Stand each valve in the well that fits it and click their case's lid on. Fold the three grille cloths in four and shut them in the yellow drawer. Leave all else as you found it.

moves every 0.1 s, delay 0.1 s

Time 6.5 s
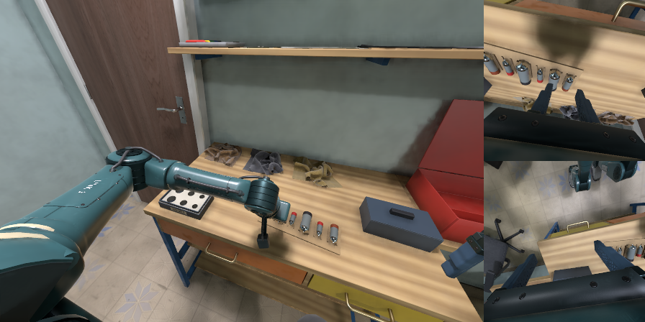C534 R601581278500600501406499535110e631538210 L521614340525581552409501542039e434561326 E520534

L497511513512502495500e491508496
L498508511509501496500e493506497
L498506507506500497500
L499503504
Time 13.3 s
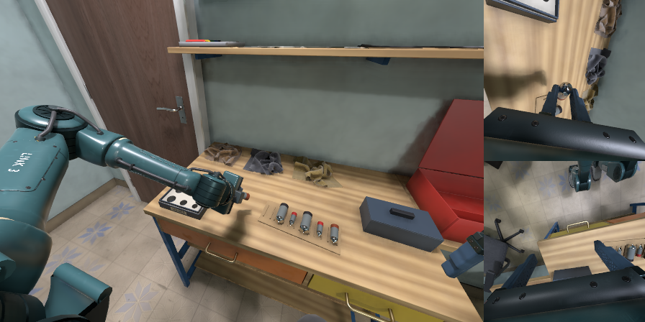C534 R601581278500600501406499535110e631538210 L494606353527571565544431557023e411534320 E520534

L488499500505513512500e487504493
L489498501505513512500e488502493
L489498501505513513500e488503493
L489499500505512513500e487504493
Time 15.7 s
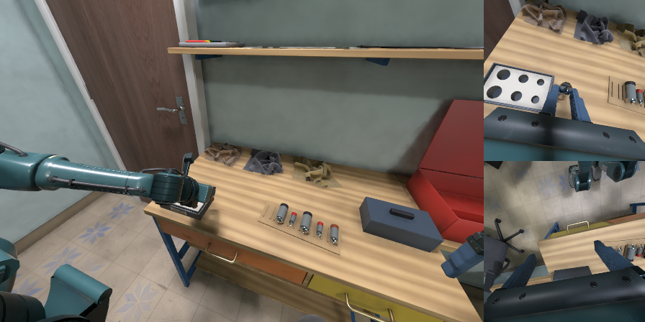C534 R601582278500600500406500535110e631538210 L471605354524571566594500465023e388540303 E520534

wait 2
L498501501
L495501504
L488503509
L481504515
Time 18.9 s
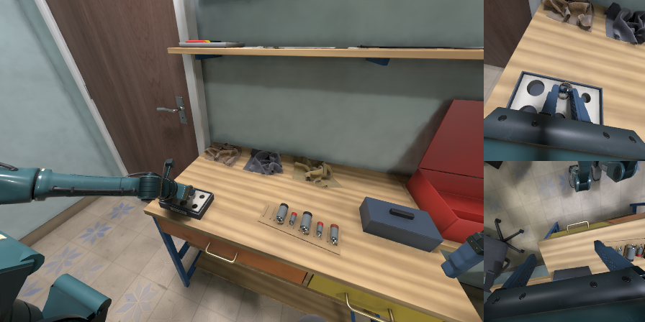C534 R601582278500600501406499535110e631538210 L447622373524571567594500466023e383545296 E520534

L500502500500500500509
hold
hold
hold
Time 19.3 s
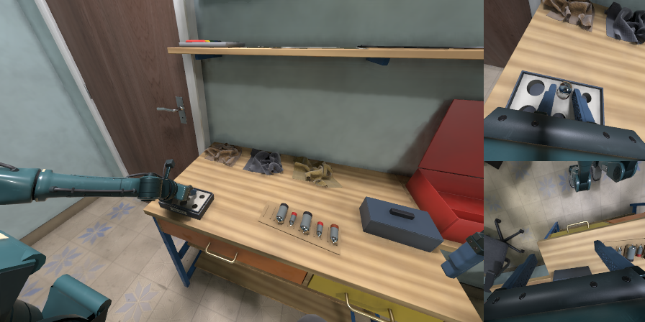C534 R601582278500600500406500535110e631538210 L447622373524571567594500466032e383545296 E520534

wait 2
L499499499
L499497498
L498494496
L498490494
L498484491499500499500
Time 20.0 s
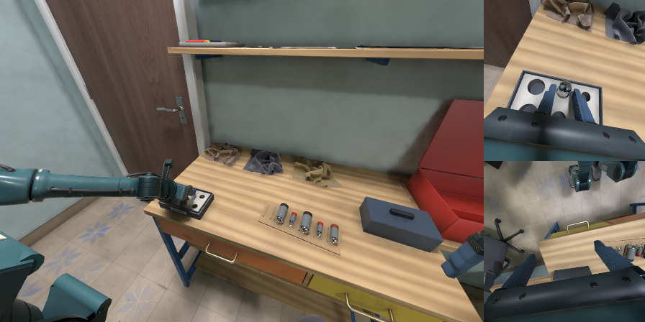C534 R601582278500600500406499535110e631538210 L446621372524571567594500466032e381545294 E520534

L498481489499499498500
L501480490499497497500
L506483491498494495504
L511487493497491491500
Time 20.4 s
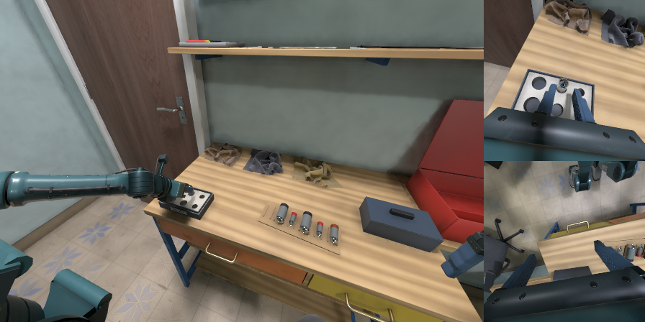C534 R601582278500600500406500535110e631538210 L446612367524571566595496469032e378544289 E520534

L515491494496489489505
L517494495495488488500
L518496494495487487500
L519496494495487487500
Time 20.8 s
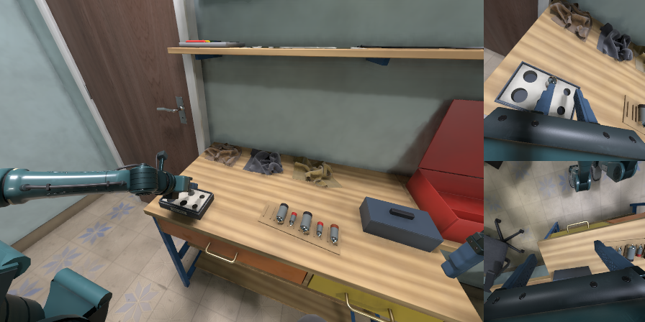C534 R601582278500600500406500535110e631538210 L453609365525571566597479486038e380544291 E520534

L519496494495487487500
L518496495495487487500
L519496495495487487500
L519497495495487487500
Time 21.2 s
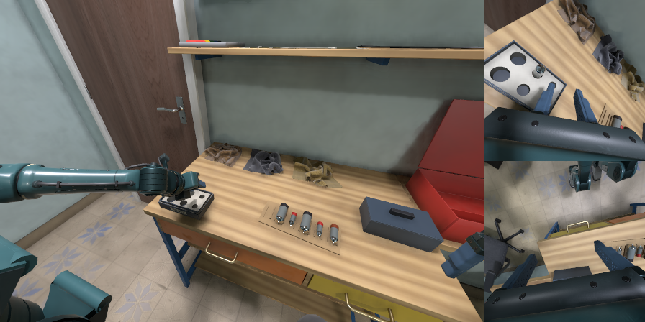C534 R601582278500600500406500535110e631538210 L461607362526571565591460507038e383544296 E520534

L519497495495486487500
L518498494495486487500
L519497494495487487500
L519498494495487487500
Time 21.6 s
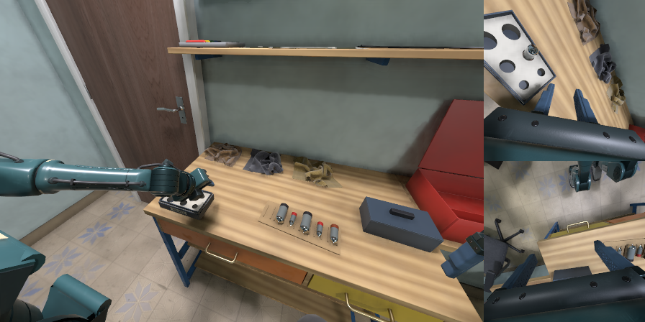C534 R601582278500600500406500535110e631538210 L469606360526571565578445529038e387544302 E520534

L518498495495487487500
L518499495495487487500e513501513
L519499494495487487500e513501513
L519499494495487487500e513504512
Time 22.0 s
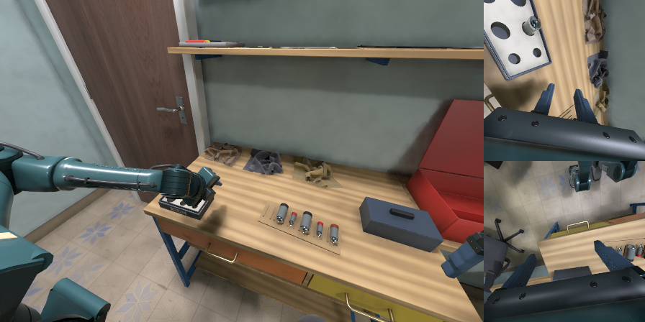C534 R601582278500600500406500535110e631538210 L477605357527571565559434547038e393545308 E520534

L518500494495487487500e514503512
L518501495495487487500e515504512
L519501495494487487500e513506511
L519501495494487487500
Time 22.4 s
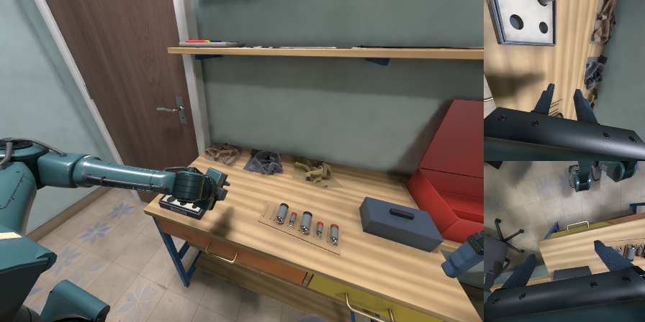C534 R601582278500600501406500535110e631538210 L485605355528571565534429562038e399547313 E520534

L518502494495487487500
L518502494495487487500
L518502495495487487500
L519503495494487487500
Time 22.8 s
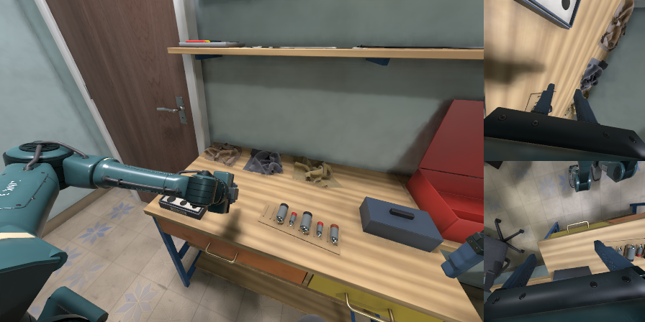C534 R601582278500600500406500535110e631538210 L493606352529571565507431572038e405551317 E520534

L519504495494487487500
L518503494495487488500
L518504494495487488500
L518505495494487487500
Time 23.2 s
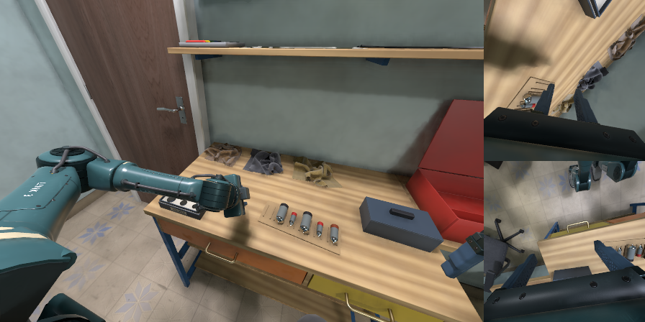C534 R601582278500600500406500535110e631538210 L501607350529571565480438576038e413557320 E520534

L519505495494487487500
L519505494494487487500e518511505
L518505494495486487500
L518506495495487488500
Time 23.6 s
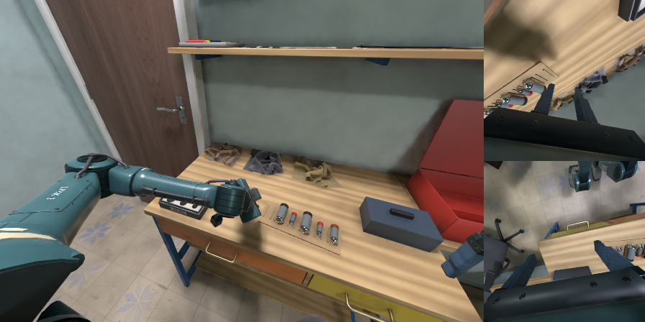C534 R601582278500600500406500535110e631538210 L510610348530571564453452574038e420562322 E520534

L518506495494487488500
L518506494494487487500
L519506494494487487500
L519507494494487487500
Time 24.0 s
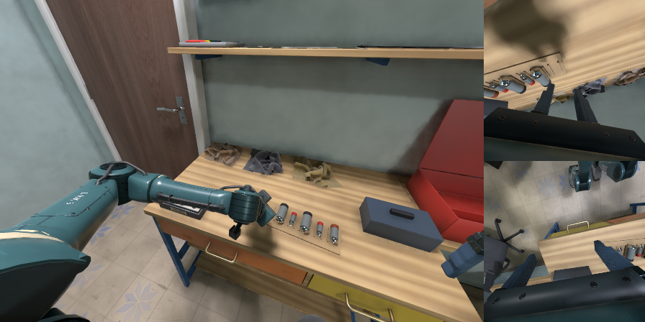C534 R601582278500600500406500535110e631538210 L518612345530571564431469566038e428569322 E520534

L518507495495487488500
L518508495495488488500
L517509496495488488500e516513497
L516511498495490490500
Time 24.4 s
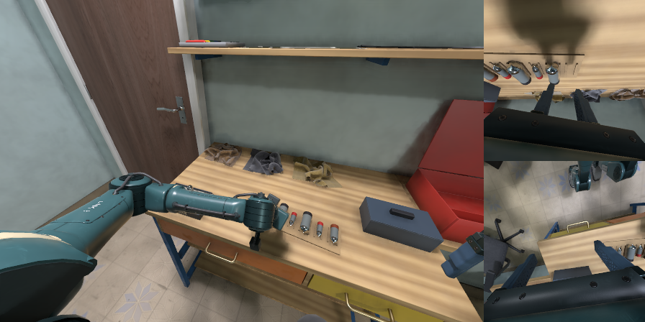C534 R601582278500600500406500535110e631538210 L526616343530571564416488553038e436576321 E520534

L513514501496492493500
L510516505498495495500
L508518508499498497500
L506517510
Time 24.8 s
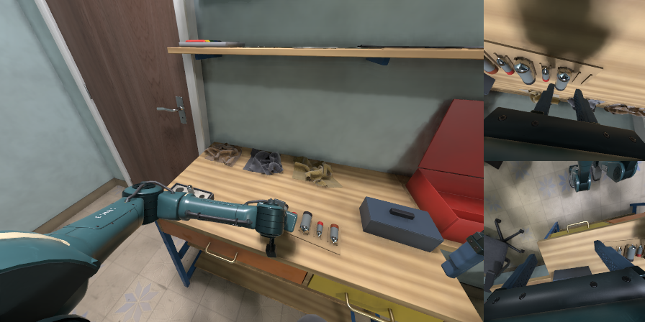C534 R601581278500600500406500535110e631538210 L531622344531571564410499544038e440581319 E520534

L505514509500500500500
L504511508
L503508506
L502505503
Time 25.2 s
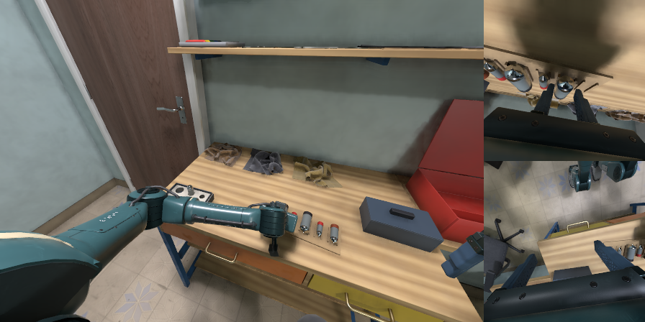C534 R601581278500600501406500535110e631538210 L533627348531571564410500543038e441583318 E520534

L501503501
L500501501
hold
hold
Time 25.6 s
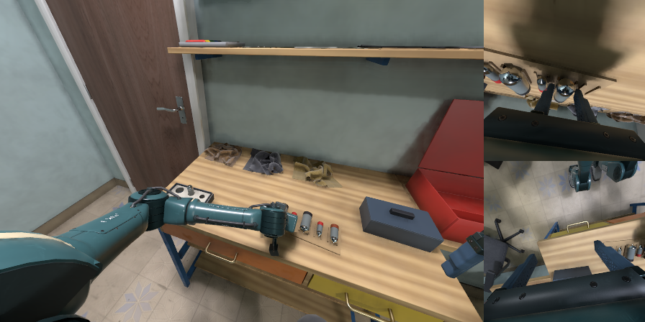C534 R601581278500600500406500535110e631538210 L533628349531571564410500544038e442583318 E520534

hold
L500500500500500500497
hold
L500500500500500500497
hold
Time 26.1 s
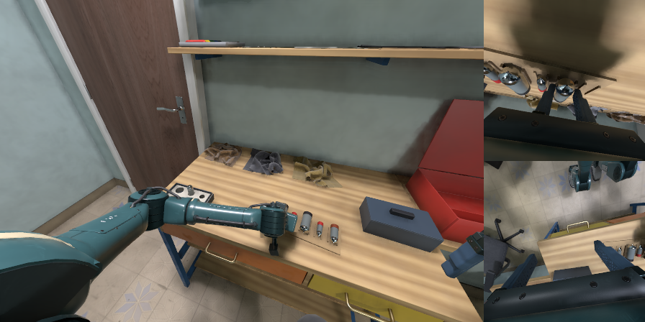C534 R601581278500600500406500535110e631538210 L533628349531571564410500544032e442583318 E520534

L500500500500500500497
hold
L500500500500500500497
hold
L500500500500500500497
hold
L500500500500500500497
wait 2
L500499500
L500496499
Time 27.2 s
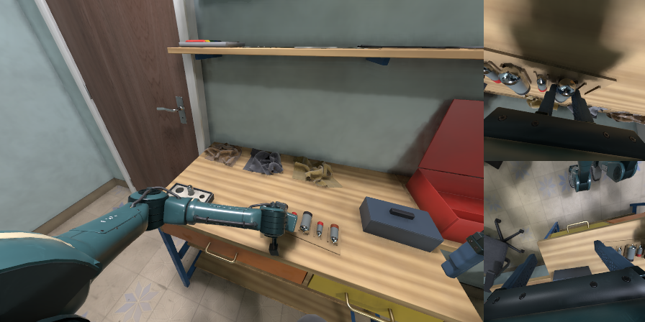C534 R601581278500600500406500535110e631538210 L533628349531571564410500544030e442583318 E520534

L499491499
L498486499
L497482499501501501500e497489506
L494480500502503503500
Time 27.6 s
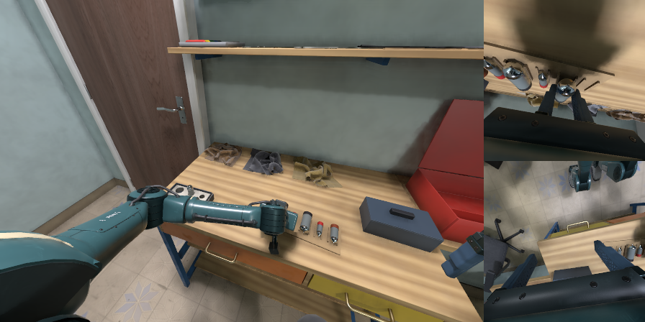C534 R601581278500600500406499535110e631538210 L533624348531571564410500544030e441580319 E520534

L490482501503506506500
L486484503504509508500
L482487505504511510500
L480490506505512512500
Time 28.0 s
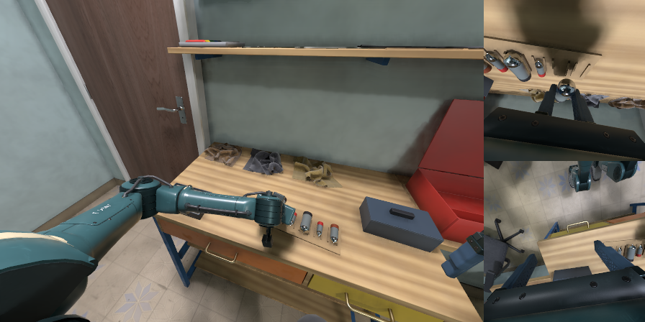C534 R601581278500600500406499535110e631538210 L528616349531570564416489553030e435574322 E520534

L480491506506512512500
L480491506506513512500
L479491507506513513500
L478491507506513513500
